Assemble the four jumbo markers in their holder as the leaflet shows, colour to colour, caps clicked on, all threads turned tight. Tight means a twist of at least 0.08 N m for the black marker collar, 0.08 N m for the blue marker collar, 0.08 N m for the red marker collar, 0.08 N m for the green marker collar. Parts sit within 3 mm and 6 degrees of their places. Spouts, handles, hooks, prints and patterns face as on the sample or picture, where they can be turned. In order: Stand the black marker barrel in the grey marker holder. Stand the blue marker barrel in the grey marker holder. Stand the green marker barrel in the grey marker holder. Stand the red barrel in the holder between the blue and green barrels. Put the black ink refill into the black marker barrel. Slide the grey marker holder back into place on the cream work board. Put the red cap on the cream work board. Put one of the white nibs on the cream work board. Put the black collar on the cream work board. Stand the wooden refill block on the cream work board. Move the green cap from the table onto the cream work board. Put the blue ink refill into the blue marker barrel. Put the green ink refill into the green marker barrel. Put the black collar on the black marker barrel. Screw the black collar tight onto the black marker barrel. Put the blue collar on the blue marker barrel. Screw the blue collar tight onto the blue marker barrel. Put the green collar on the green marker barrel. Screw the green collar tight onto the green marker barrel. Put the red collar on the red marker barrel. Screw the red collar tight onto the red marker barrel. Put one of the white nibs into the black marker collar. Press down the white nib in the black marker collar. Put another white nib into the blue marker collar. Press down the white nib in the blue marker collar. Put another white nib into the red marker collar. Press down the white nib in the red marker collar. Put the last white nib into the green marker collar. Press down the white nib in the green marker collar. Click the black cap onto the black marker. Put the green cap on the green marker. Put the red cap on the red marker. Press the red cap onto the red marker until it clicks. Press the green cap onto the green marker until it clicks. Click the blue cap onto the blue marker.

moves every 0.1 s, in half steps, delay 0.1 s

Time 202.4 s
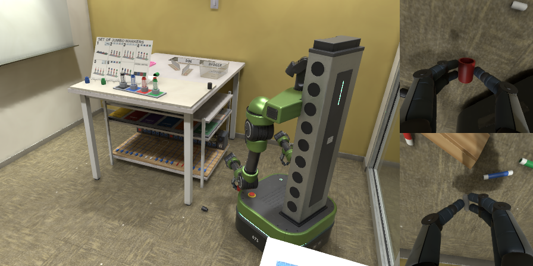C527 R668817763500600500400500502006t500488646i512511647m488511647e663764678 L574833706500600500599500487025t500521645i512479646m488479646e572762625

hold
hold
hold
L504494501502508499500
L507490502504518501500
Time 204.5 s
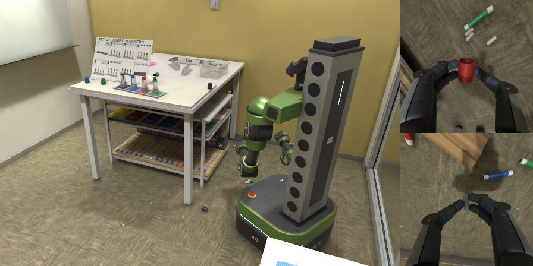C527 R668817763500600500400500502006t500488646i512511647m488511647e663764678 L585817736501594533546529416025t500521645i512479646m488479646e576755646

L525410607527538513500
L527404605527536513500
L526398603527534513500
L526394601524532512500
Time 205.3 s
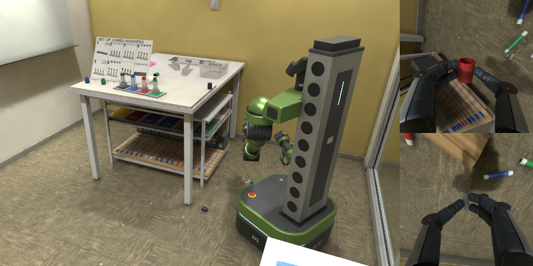C527 R668817763500600500400500502006t500488646i512511647m488511647e663764678 L594785770505583556506556417025t500521645i512479646m488479646e581741667

L518376580522522513500
L517374576522520513500
L513372571522518511500
L513368569522518511500
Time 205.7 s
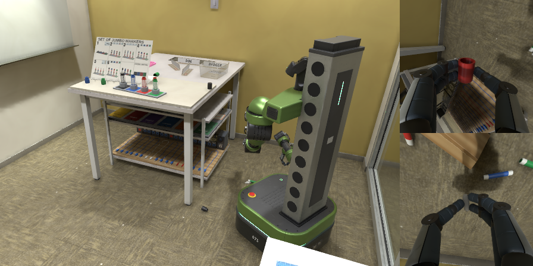C527 R668817763500600500400500502006t500488646i512511647m488511647e663764678 L597765784508576565492565425025t500521645i512479646m488479646e584731676

L509366564520518513500
L508364560520518513500
L505360555518516514500
L501360549518514514500
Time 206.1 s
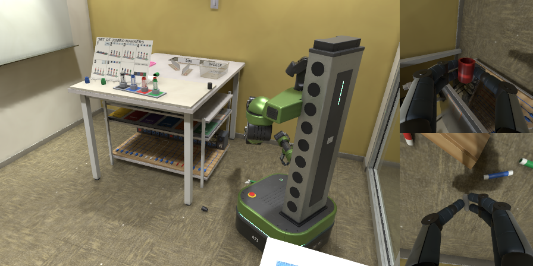C527 R668817763500600500400500502006t500488646i512511647m488511647e663764678 L599743795510568572480573434025t500521645i512479646m488479646e586721684

L496358545516514514500
L490356540517514516500
L485354535517514516500
L481354530517512516500
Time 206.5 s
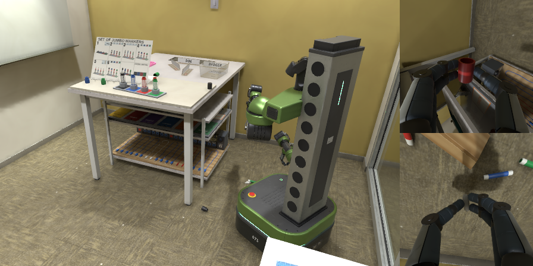C527 R668817763500600500400500502006t500488646i512511647m488511647e663764678 L598720803511562578469576443025t500521645i512479646m488479646e587708690

L476354525515510517500
L472356520514510519500
L465356516512510520500
L459356509512510520500
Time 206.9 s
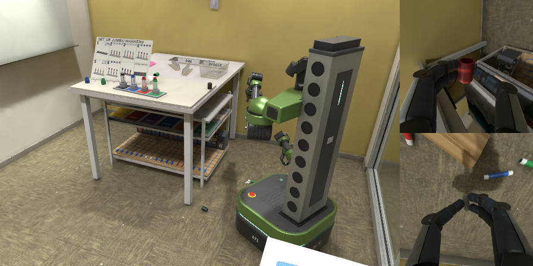C527 R668817763500600500400500502006t500488646i512511647m488511647e663764678 L595696807510556582458577452025t500521645i512479646m488479646e587696695

L451358503510510522500
L446360498508510523500
L436364493505508526500
L430368486503508526500
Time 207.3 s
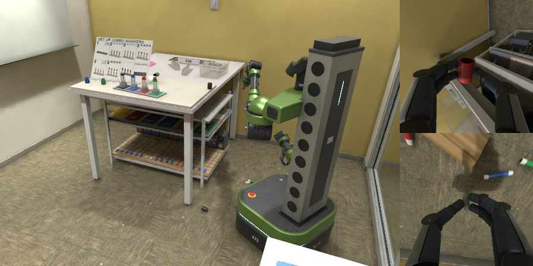C527 R668817763500600500400500502006t500488646i512511647m488511647e663764678 L587673809508553584446574459025t500521645i512479646m488479646e585682698

L422374480501508527500
L416378473499508527500
L406386468498506530500
L401394463494506531500
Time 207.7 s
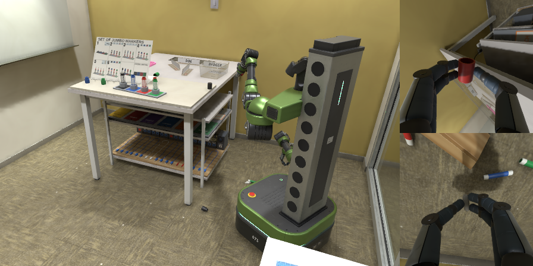C527 R668817763500600500400500502006t500488646i512511647m488511647e663764678 L574653806504554584434565462025t500521645i512479646m488479646e581669700

L393404459490506532500
L388412454486508533500
L382422449484508533500
L379432444480510534500
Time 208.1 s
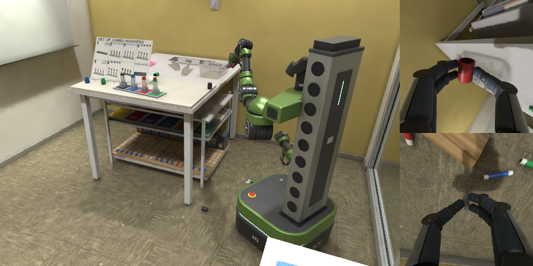C527 R668817763500600500400500502006t500488646i512511647m488511647e663764678 L556638800498558581422549462025t500521645i512479646m488479646e574657699

L375444439478510533500
L372456436474510532500
L372468434469512531500
L371478432466514528500
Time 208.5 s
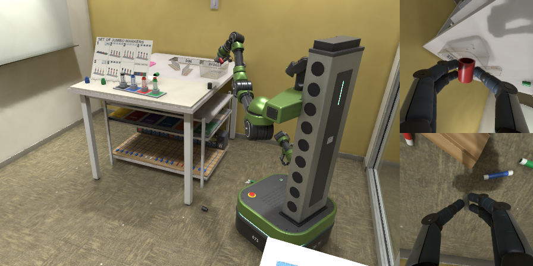C527 R668817763500600500400500502006t500488646i512511647m488511647e663764678 L535629791491567573412529462025t500521645i512479646m488479646e565649697

L372490427464516527500
L378498428465514522500
L413502447473510516500
L452500470
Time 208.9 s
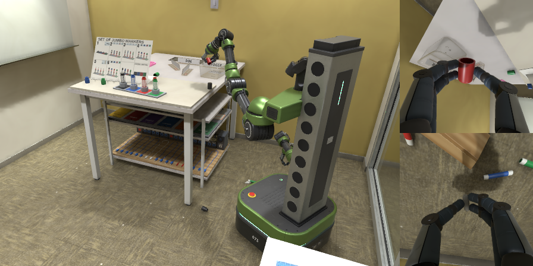C527 R668817763500600500400500502006t500488646i512511647m488511647e663764678 L514628780486579560406508467025t500521645i512479646m488479646e555644694

hold
hold
hold
L462506473487506506500
L424516448472514510500
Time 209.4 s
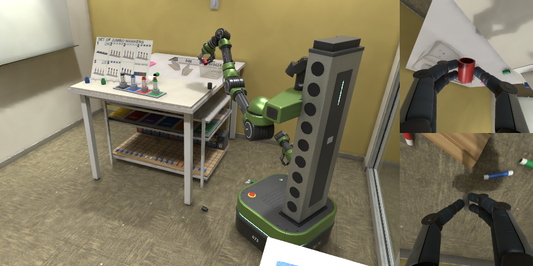C527 R668817763500600500400500502006t500488646i512511647m488511647e663764678 L510628777485581557405505468025t500521645i512479646m488479646e552643693

L393526428461520511500
L387534419457522508500
L392540416455524504500
L395546413457524501500
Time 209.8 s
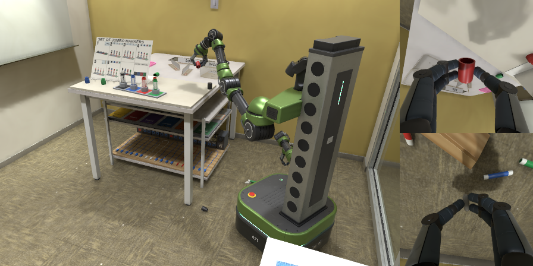C527 R668817763500600500400500502006t500488646i512511647m488511647e663764678 L496632768485589543403494477025t500521645i512479646m488479646e544642690

L401552411458526497500
L405556410459526495500
L416558413462524490500
L425556417465522487500
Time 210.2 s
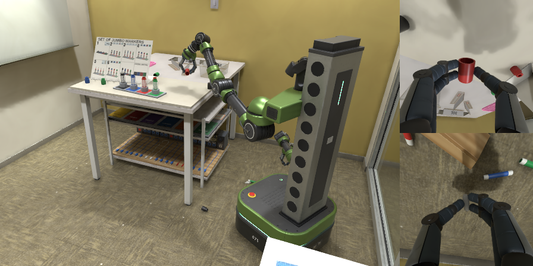C527 R668817763500600500400500502006t500488646i512511647m488511647e663764678 L479640754490597521401491493025t500521645i512479646m488479646e533644686

L438556426469520486500
L449550435474518488500
L467534457483512492500
L483518476
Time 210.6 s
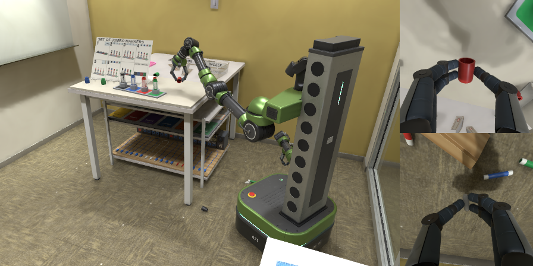C527 R668817763500600500400500502006t500488646i512511647m488511647e663764678 L468650741498600504400498506025t500521645i512479646m488479646e525647681

hold
hold
hold
hold
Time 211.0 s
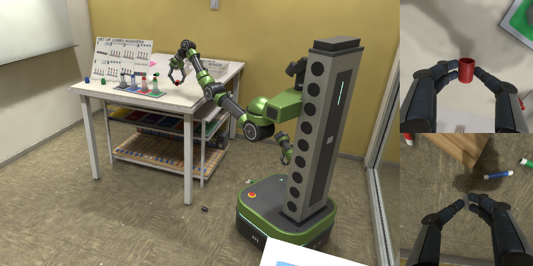C527 R668817763500600500400500502006t500488646i512511647m488511647e663764678 L465652739500600500400500509025t500521645i512479646m488479646e523648681

L501516498
L501534498
L501548498
L501546498
L501530498
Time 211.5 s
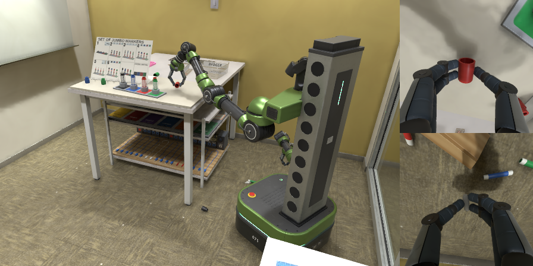C527 R668817763500600500400500502006t500488646i512511647m488511647e663764678 L466657739500600500400500509025t500521645i512479646m488479646e522654681

hold
hold
hold
Lt500492498i500505499m500506499
Lt500497499i500502499m500502499
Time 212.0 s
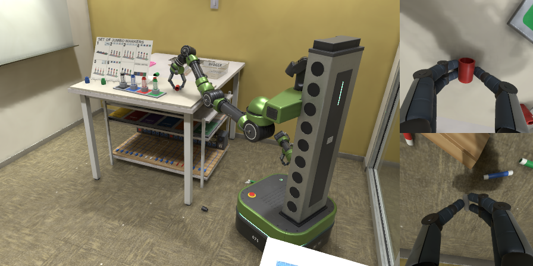C527 R668817763500600500400500502006t500488646i512511647m488511647e663764678 L466661739500600500400500509025t500521645i512479646m488479646e522659682

Lt500501500i500499500m500499500
Lt500502500i500498500m500498500
Lt500504500i500497500m500497500
Lt500504500i500496500m500496500
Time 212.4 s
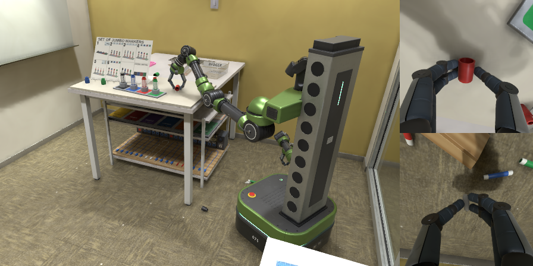C527 R668817763500600500400500502006t500488646i512511647m488511647e663764678 L466661739500600500400500509029t500523646i512477646m488477646e522659682

Lt500510500i500492500m500492500
Lt500508500i500494500
hold
Lt500502500
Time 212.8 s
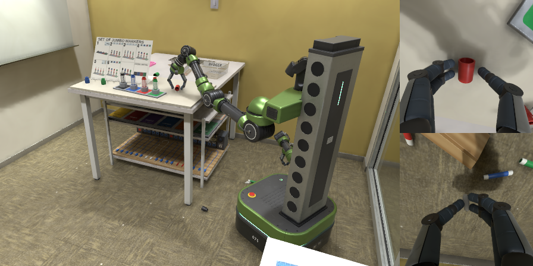C527 R668817763500600500400500502006t500488646i512511647m488511647e663764678 L466661739500600500400500509044t500531646i512470646m488470647e522659682

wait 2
Rt500505498
L501490498
L501476498
L501458498
L501444498
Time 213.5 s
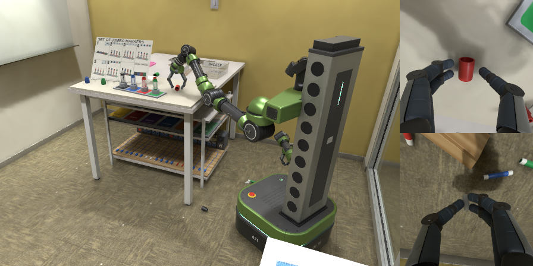C527 R668817763500600500400500502006t500488646i512511647m488511647e663764678 L466659738500600500400500509046t500532646i512469646m488469647e522658682

L499444498
L499450498
L501468498
L501482498
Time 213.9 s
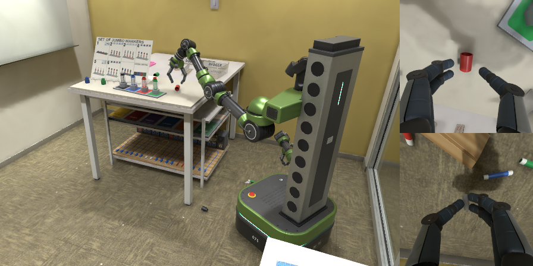C527 R668817763500600500400500502006t500488646i512511647m488511647e663764678 L465650739500600500400500509046t500532646i512469646m488469647e523646680

hold
hold
hold
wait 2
L521482507502500499500
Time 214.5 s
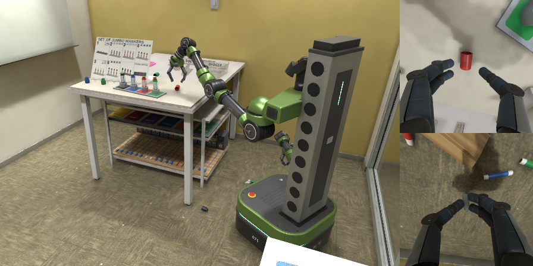C527 R668817763500600500400500502006t500488646i512511647m488511647e663764678 L466649739500600500400500509046t500532646i512469646m488469647e524643679

L542464517504500501500
L573444530507500504500
L591436537510500506500
L608436545512500507500
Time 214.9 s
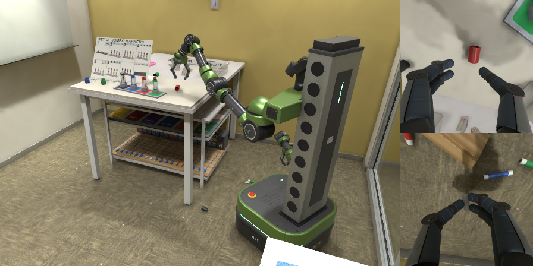C527 R668817763500600500400500502006t500488646i512511647m488511647e663764678 L473643742499600502400499509046t500532646i512469646m488469647e527640680

L619440548514500506500
L628450552518498505500
L633460555520498505500
L634474558522496504500
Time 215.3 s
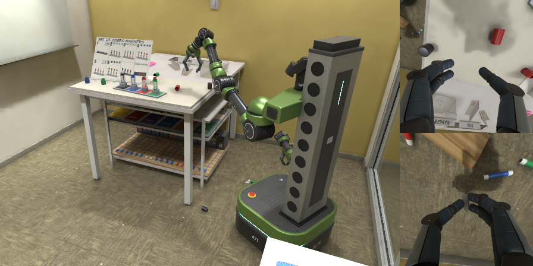C527 R668817763500600500400500502006t500488646i512511647m488511647e663764678 L492634750495599511400494508046t500532646i512469646m488469647e537639686

L635488560524496504500
L635502560525496501500
L633518561527494499500
L629532562528494496500
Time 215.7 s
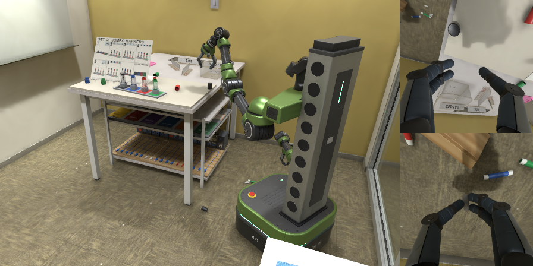C527 R668817763500600500400500502006t500488646i512511647m488511647e663764678 L514632760493597524400491505046t500532646i512469646m488469647e549645693

L625544561529494494500
L622556560529494492500
L617566557528494490500
L614576554526494489500
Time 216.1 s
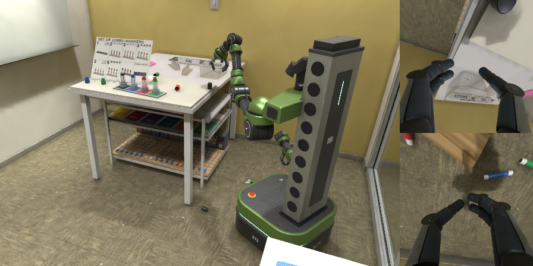C527 R668817763500600500400500502006t500488646i512511647m488511647e663764678 L535639771494592540400494500046t500532646i512469646m488469647e562657698

L609584551526492489500
L604592546525492487500
L600600541525492485500
L595608536524492483500
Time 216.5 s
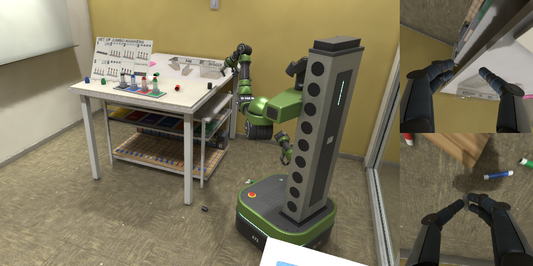C527 R668817763500600500400500502006t500488646i512511647m488511647e663764678 L554653780498585553400501495046t500532646i512469646m488469647e572672700

L590614531522492483500
L584620527522492483500
L578624520520492482500
L570630512520492482500
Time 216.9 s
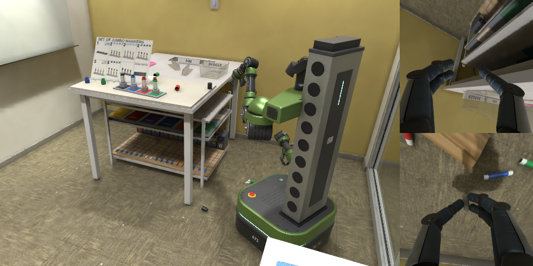C527 R668817763500600500400500502006t500488646i512511647m488511647e663764678 L569672785503577563401512491046t500532646i512469646m488469647e580691697

L562634506518492483500
L551640498516492481500
L543642492514492482500
L531644485512490482500
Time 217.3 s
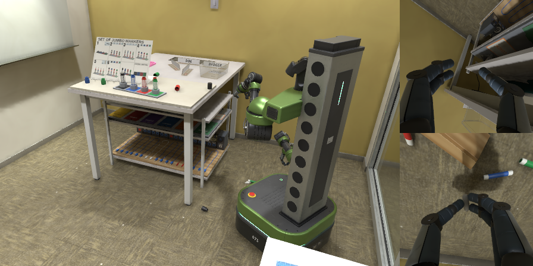C527 R668817763500600500400500502006t500488646i512511647m488511647e663764678 L579695787508570571403523488046t500532646i512469646m488469647e585710690

L521646480510490485500
L511646472508488485500
L501646466506488486500
L489642460505488486500
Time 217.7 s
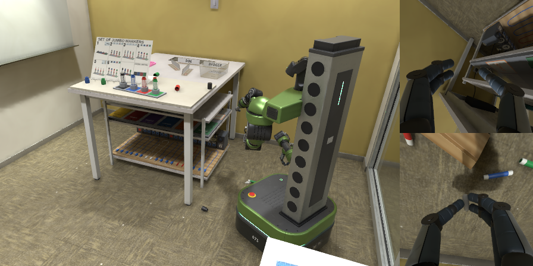C527 R668817763500600500400500502006t500488646i512511647m488511647e663764678 L582719783509565575407532484046t500532646i512469646m488469647e585728679

L479640454503488487500
L470636450499488490500
L462634444497486490500
L455628442496486493500
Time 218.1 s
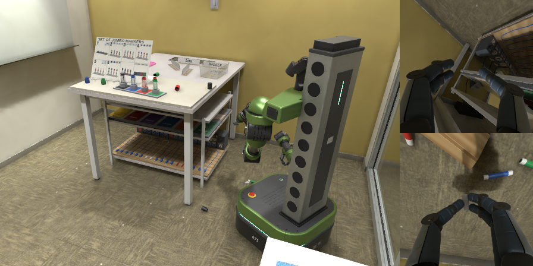C527 R668817763500600500400500502006t500488646i512511647m488511647e663764678 L579742776509564576411539478046t500532646i512469646m488469647e582742665

L450626437494484493500
L445620434493484496500
L439616430491484496500
L434612427489486497500
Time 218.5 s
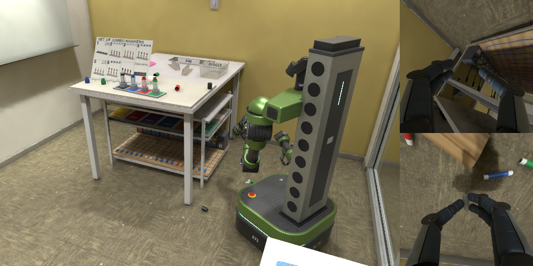C527 R668817763500600500400500502006t500488646i512511647m488511647e663764678 L570763766504566575414541469046t500532646i512469646m488469647e579751652

L432610425487486497500
L431606423485484498500
L430602420485484498500
L429598416483484498500
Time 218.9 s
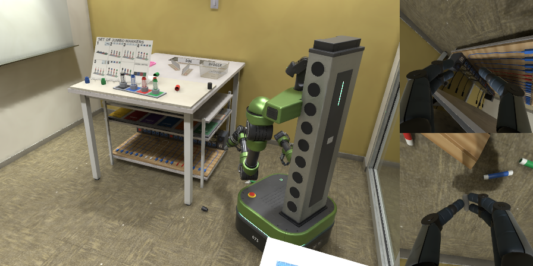C527 R668817763500600500400500502006t500488646i512511647m488511647e663764678 L559781754499571570418540459046t500532646i512469646m488469647e576757641

L426596412481484499500
L428592410479484500500
L427590408479484500500
L428586406477484500500
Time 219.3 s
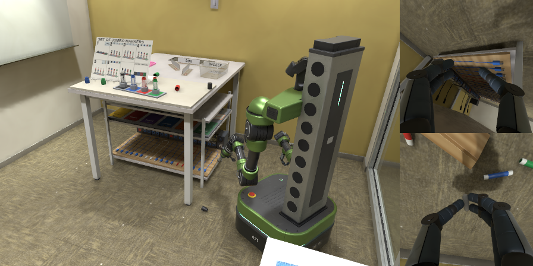C527 R668817763500600500400500502006t500488646i512511647m488511647e663764678 L546797740494579562423535447046t500532646i512469646m488469647e573760631

L429584401477484498500
L433580398474484497500
L433580394472484497500
L437576393472484495500
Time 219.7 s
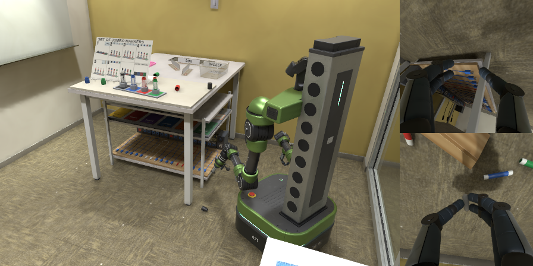C527 R668817763500600500400500502006t500488646i512511647m488511647e663764678 L534811724490586550428528437046t500532646i512469646m488469647e572762624

L438574388470484496500
L442570385469484494500
L445570382467484493500
L448566379466484491500
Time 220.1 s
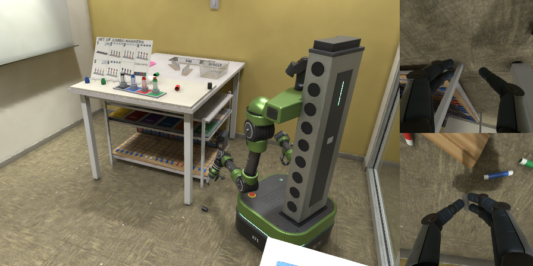C527 R668817763500600500400500502006t500488646i512511647m488511647e663764678 L524824705489594534435518427046t500532646i512469646m488469647e571763619

L452562378465486487500
L458556379465486485500
L465548389469488486500
L476532421478490489500
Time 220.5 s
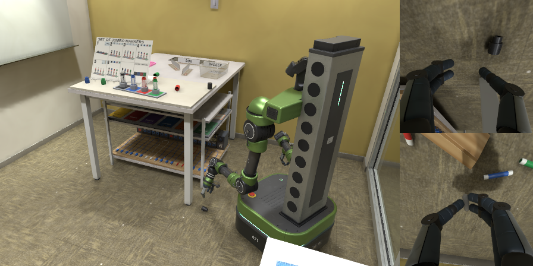C527 R668817763500600500400500502006t500488646i512511647m488511647e663764678 L516835685494599514442508419046t500532646i512469646m488469647e570763617

hold
hold
L499500496498500501500
hold
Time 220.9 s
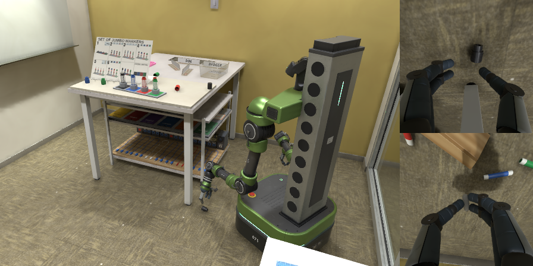C527 R668817763500600500400500502006t500488646i512511647m488511647e663764678 L514838678497600507445504417046t500532646i512469646m488469647e569763617

hold
L494512477493498496500
L488522458488496493500
L488520458488494493500
hold
